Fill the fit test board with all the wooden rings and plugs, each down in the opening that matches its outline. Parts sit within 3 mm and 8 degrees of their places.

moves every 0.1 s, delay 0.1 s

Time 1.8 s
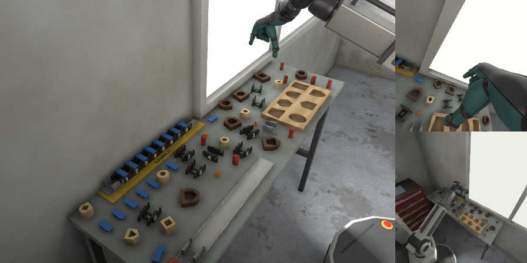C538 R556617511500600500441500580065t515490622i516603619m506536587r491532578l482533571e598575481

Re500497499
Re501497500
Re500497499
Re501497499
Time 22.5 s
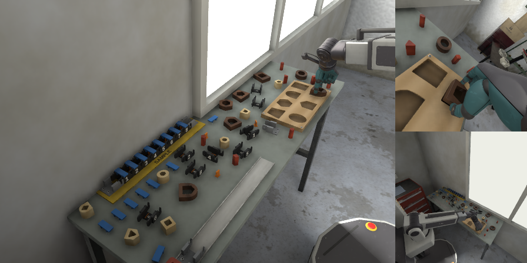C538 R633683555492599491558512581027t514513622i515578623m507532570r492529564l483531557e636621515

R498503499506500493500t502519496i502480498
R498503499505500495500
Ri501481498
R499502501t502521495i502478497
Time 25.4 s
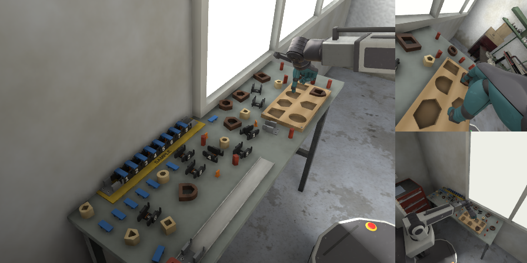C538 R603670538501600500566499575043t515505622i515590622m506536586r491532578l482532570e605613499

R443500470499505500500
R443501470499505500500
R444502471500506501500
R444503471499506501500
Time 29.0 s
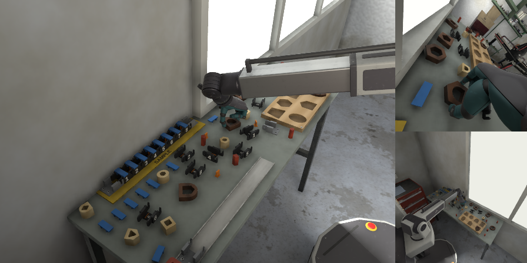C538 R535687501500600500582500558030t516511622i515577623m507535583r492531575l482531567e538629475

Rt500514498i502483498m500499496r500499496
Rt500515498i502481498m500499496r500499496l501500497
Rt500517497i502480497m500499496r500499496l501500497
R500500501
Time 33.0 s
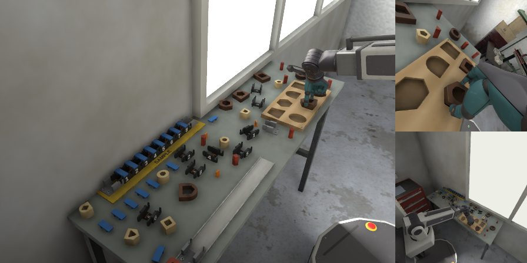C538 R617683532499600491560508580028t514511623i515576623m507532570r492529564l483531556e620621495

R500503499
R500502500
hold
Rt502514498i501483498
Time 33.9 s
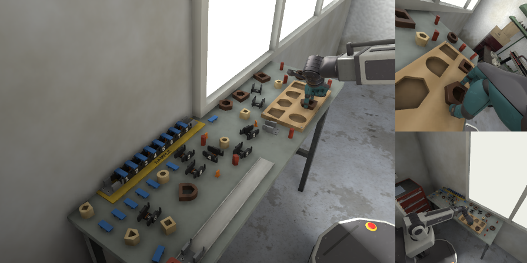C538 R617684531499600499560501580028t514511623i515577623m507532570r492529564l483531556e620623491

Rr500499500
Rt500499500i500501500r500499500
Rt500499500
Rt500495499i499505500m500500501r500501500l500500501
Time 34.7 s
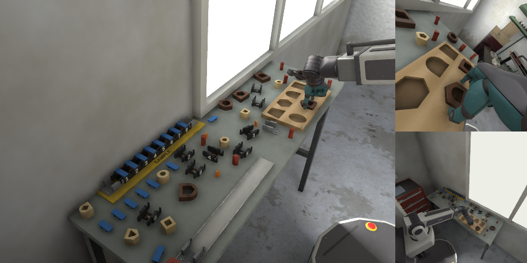C538 R617684531499600499560501580041t515504622i515587622m507533576r492529568l483530561e620623491

R498486499t500501500i499502500m499502507r500501503l500501503
R493478494500499500500i500501500m499501506r500501503l500501502
R482476483500497500500r500501503l500501502
R471479473500495500500r499501503l500501502
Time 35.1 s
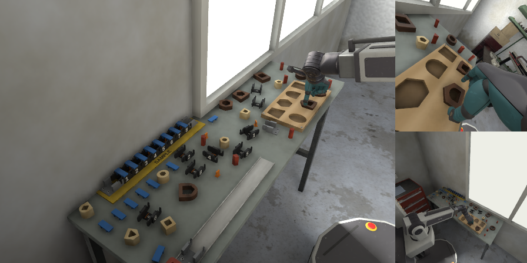C538 R615678530499600499559501580043t515505622i515590622m506536585r492530574l482531566e619619490

R461486464500494500500m500501501l500501504
R455492459500493500500
R453496456500492500500r500500501
R453497456499492500500
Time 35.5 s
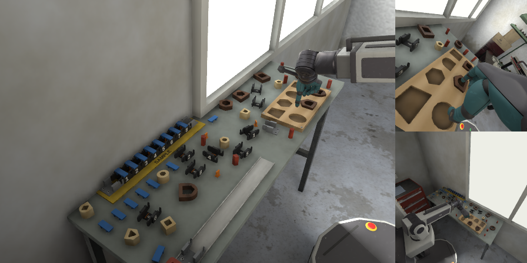C538 R600672515500600500552500585043t515505622i515590622m506536587r491531578l482532569e609613477

R452497456499492500500
R452497457499492501500
R452498456499492501500
R453499456499492500500
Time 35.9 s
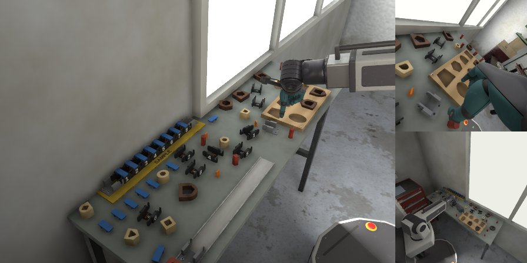C538 R580670496500600501542499591043t515505622i515590622m506537587r491531579l482532570e594612461

R452499456499492500500
R453499457499492501500
R452500456499492501500
R452501455499492500500
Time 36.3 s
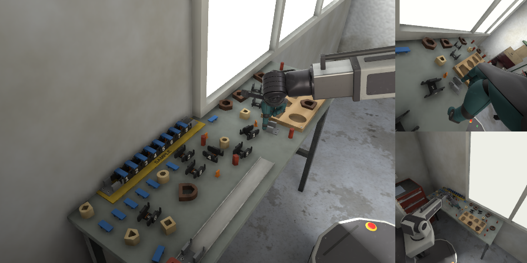C538 R560669477500600501532499595043t515505622i516590622m506537587r491531579l482532570e579612445

R452501456499492500500
R452501456499492501500
R452502457499492501500
R452503457499492500500
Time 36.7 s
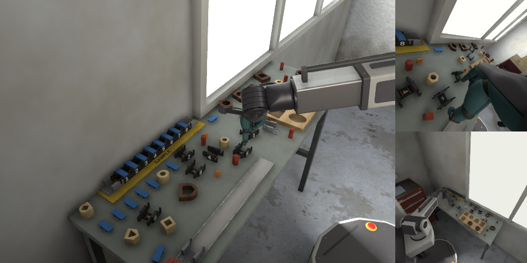C538 R540670457501600501520499598043t515505622i516590622m506537587r491531579l482532570e562613429

R452503457499492500500
R453503456499492501500
R453503457499492501500
R454504458499492500500
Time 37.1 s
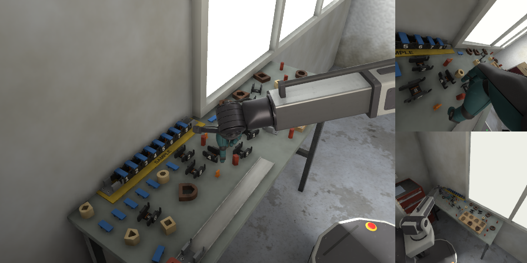C538 R520671438501600500509500600043t515505622i516590622m506537587r491531579l482532570e545614413

R457504461499493500500
R463504466499494501500
R470504473499495501500
R478505480500496501500
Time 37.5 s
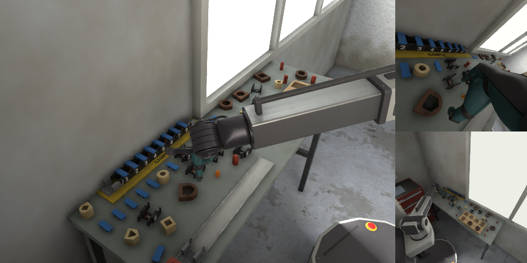C538 R502673421501600500499500600043t515505622i516590622m506537587r491531579l482532570e530616398

R484508486500497501500
R490508492499498500500
R495504497499499500500
R499501500
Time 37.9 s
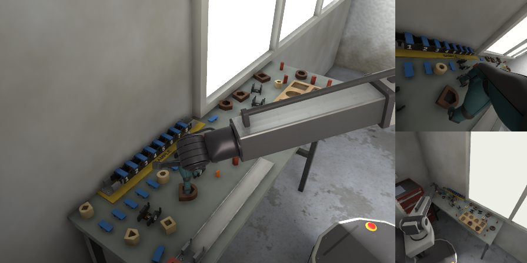C538 R494676414501600500494500600043t515505622i516590622m506537587r491531579l482532570e524619392

hold
hold
hold
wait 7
R500502501i499496500
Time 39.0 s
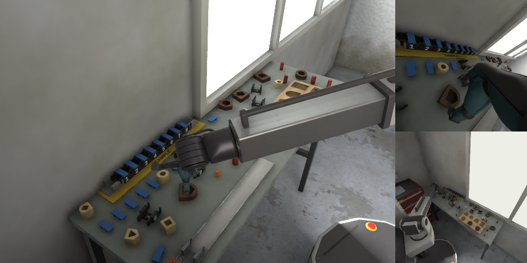C538 R494676413501600500494500600043t515505622i516590622m506537587r491531579l482532570e523619392

R500513501t500503500i499488501
R500525501500499500500t500506500i500487501
R500527502t500510500
R500520501t500509500i500495500
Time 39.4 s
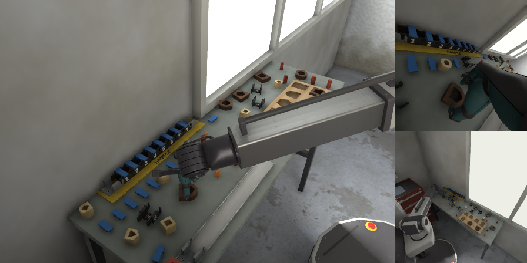C538 R494683413501600500493500600033t515509622i515578623m506537587r491531579l482532570e523624392

R500511501t500507500
R500508500i500501500
Rt501503500i501491500m500499498r500500498
Rt501505499i501488499m500498496r500499496l501500497
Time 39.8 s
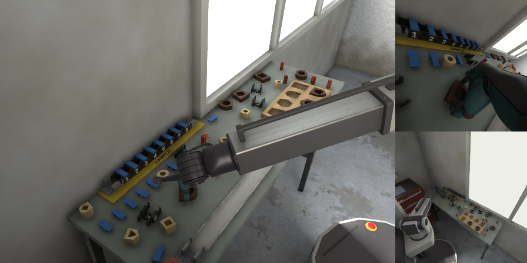C538 R494688413501600500493500600031t514513622i515581623m506537587r491531579l482532570e523630391

Rt501508499i501484499l501499496
Rt500512498i501485499m501498496r500499496
Rt501514498i502484499m501498496r500499496l501499496
Rt501516497i502483498m500498496r500499496
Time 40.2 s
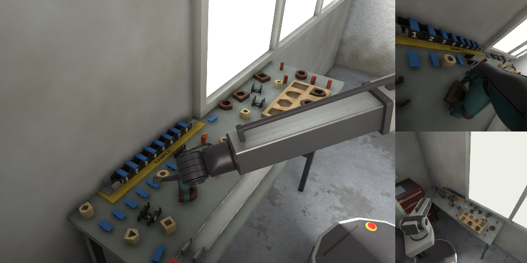C538 R494688413501600500493500600029t515512622i515578623m507534583r491530575l483531566e523629392

Rt501517497i502481498m500499496r500499496l501500497
Rt501518497i502480498m500499496r500499496l501500497
R501498501t501519496i502479497m500499496r500499496l501500497
R501491501t501520496i502477497m500499496r500499496l501500497
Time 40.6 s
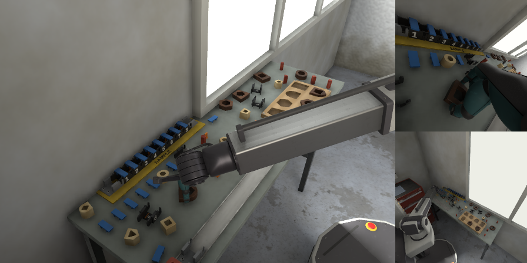C538 R494688413501600500493500600028t515512622i515578623m507533578r491529571l483531561e523629392

R501482502t501522495i502476496m500500496r500499496
R503474506500498500500
R508470511500495500500m500500497r500500496l500500499
R518470523499489500500
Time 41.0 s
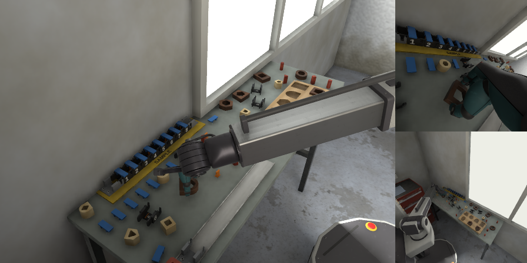C538 R495679414501600500491500600027t515513622i515578623m507532573r492528567l483531558e524624392

R529473536499482500500m500500497l500500499
R537482546499477500500
R541490551499474500500
R543495554499473500500r500501498
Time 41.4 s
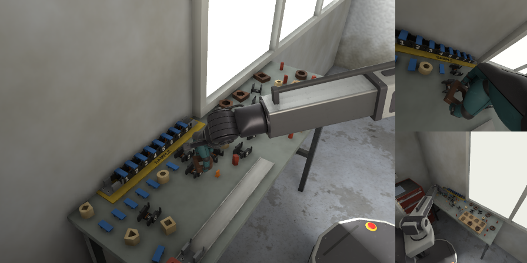C538 R507670430501600498464502593027t515513622i515578623m507532570r492528565l483531557e542613407

R544496554499473499500
R544497554499473499500
R542498552499473499500
R540498550499474499500
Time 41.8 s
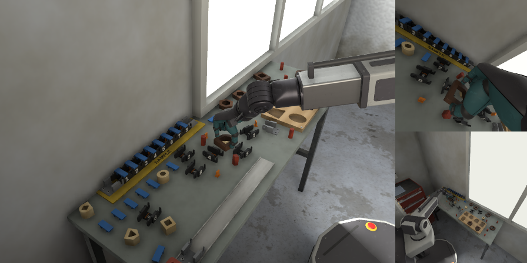C538 R526668452503600497430504572027t515513622i515578623m507532570r492529564l483531557e568611432

R538498547499476499500
R536498545500478499500
R534499543500479499500
R533500541500479499500
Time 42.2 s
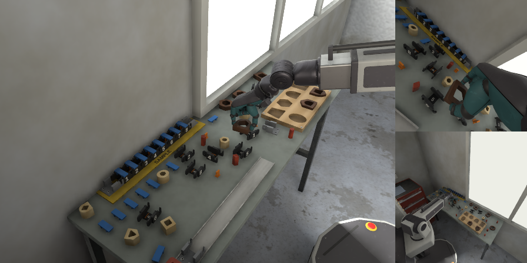C538 R542667472505600497410506544027t515513622i515578623m507532570r492529564l483531557e587609455

R533500541500478498500
R535500543500477498500
R537501547500476498500
R540501550500474498500
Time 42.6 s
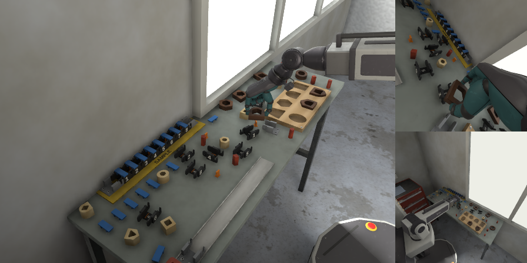C538 R556667490507600498401507513027t515513622i515578623m507532570r492529564l483531557e600609475

R541502552500473498500
R543502553500472498500
R543503553500472497500
R543503553501472497500
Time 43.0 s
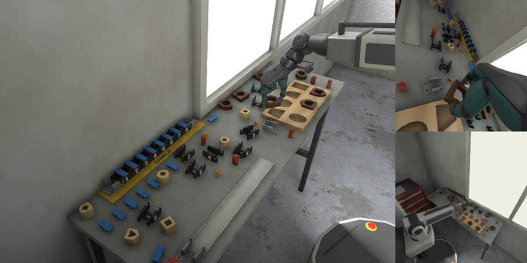C538 R574668511509600501404509474027t515513622i515578623m507532570r492529564l483531557e611609501

R543504553501472497500
R542504552501473497500
R541505551501474497500
R536507544501477497500
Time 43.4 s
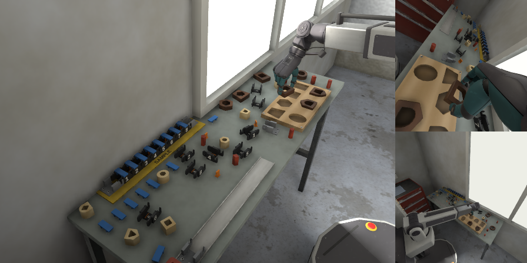C538 R592670534509599506422511439027t515513622i515578623m507532570r492529564l483531557e619611527

R530510537501481498500
R522514528501485498500
R515516519501489498500
R508517510
